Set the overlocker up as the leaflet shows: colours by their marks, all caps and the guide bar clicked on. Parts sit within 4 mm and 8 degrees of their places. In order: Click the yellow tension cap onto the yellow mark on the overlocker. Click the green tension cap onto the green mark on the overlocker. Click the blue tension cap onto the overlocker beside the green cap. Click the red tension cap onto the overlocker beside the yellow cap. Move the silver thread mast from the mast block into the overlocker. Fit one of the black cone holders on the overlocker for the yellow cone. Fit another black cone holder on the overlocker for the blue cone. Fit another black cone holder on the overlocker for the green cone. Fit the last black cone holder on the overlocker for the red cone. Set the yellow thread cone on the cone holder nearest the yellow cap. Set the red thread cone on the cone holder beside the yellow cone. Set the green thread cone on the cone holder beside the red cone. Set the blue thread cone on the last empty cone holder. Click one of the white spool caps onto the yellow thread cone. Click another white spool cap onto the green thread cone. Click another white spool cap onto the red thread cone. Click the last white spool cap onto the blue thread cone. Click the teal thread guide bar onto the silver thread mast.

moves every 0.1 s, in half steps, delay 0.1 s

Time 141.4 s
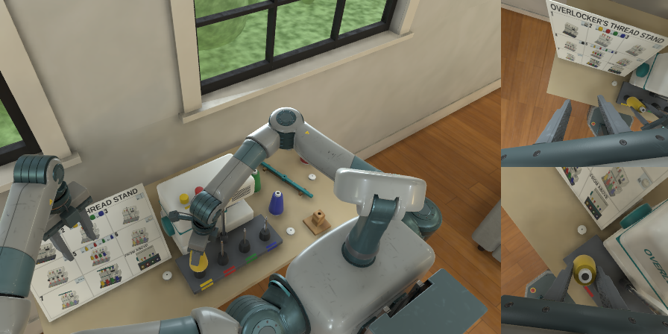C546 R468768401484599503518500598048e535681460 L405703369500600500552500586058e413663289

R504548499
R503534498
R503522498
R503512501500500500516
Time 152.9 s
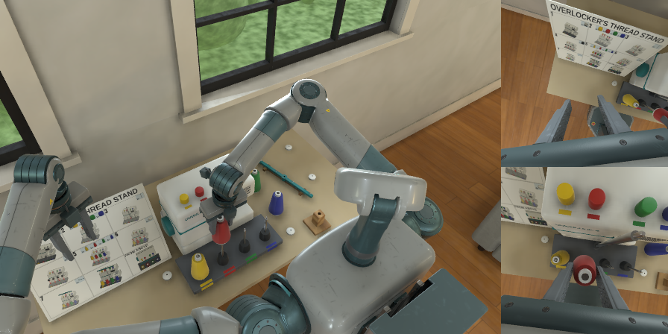C546 R486743413490598515582500557049e548659466 L405703369500600500552500586058e413663289

R506498501
hold
hold
hold
hold
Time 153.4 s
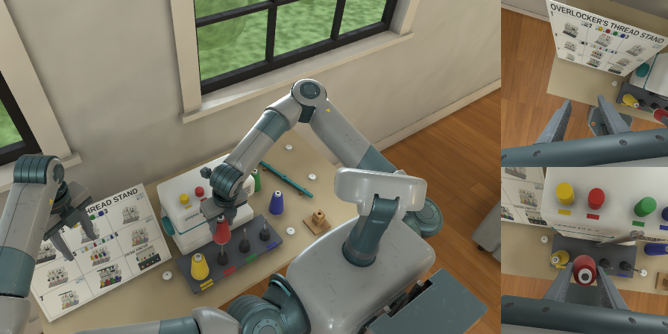C546 R487743414490598515582500557049e548659466 L405703369500600500552500586058e413663289

R503512501
R504528499e498514504
R504554499
R504574499
R503596501
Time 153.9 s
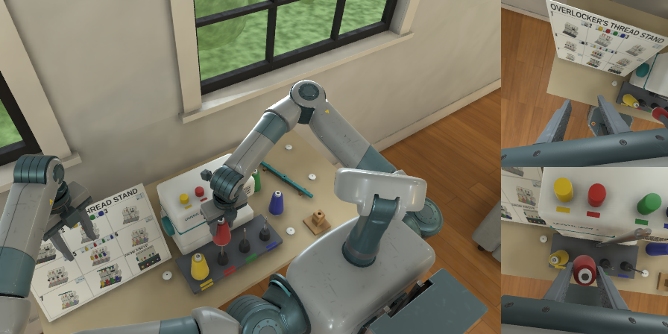C546 R487747414490598515582500557049e548661466 L405703369500600500552500586058e413663289

R503610501
R503616501
R503612498
R503594498
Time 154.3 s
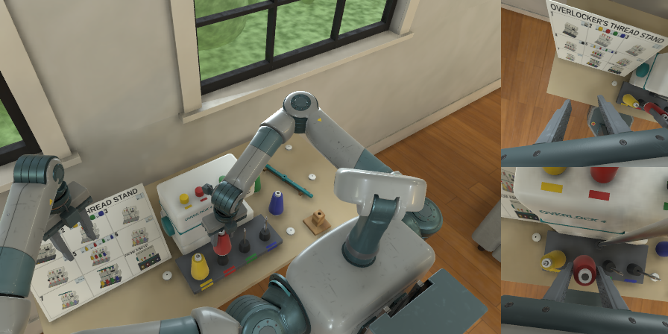C546 R487765414491598515583499557049e544675467 L405703369500600500552500586058e413663289

R503572498
R503550498
R503536498
R503522501
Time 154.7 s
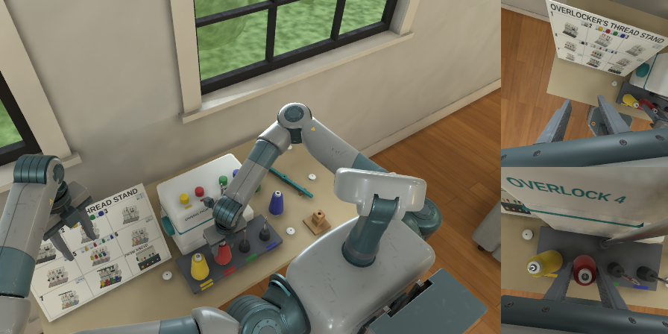C546 R487777414490598515582500557049e543682467 L405703369500600500552500586058e413663289

R503510501500500500515
R503502501
hold
hold
